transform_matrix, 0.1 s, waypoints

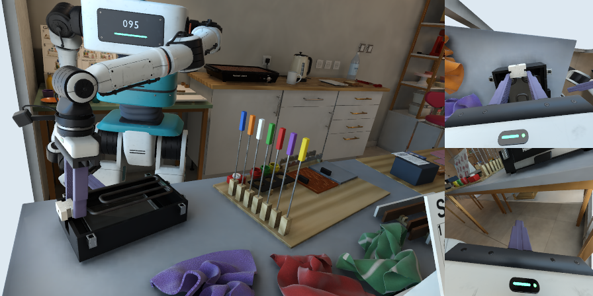R 298 -34 676, 42 82 -39, 71 -56 -43, 0. L 599 -8 854, 5 -6 -100, -79 -62 0, 43. Base. Camera 1137 244 1241, -92 8 -38, 4 99 11
right matrix: 0.569 0.710 0.415 0.298 0.101 -0.561 0.822 -0.034 0.816 -0.425 -0.391 0.676; gripper: 0.000
left matrix: 0.615 -0.787 0.048 0.599 -0.785 -0.617 -0.055 -0.008 0.073 -0.003 -0.997 0.854; gripper: 0.043
base: 0.000 0.000 0.000

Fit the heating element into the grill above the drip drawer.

right matrix: 0.564 0.715 0.412 0.298 0.108 -0.559 0.822 -0.033 0.818 -0.420 -0.392 0.676
left matrix: 0.616 -0.787 0.042 0.598 -0.786 -0.617 -0.041 -0.008 0.058 -0.008 -0.998 0.850; gripper: 0.033
base: 0.000 0.000 0.001
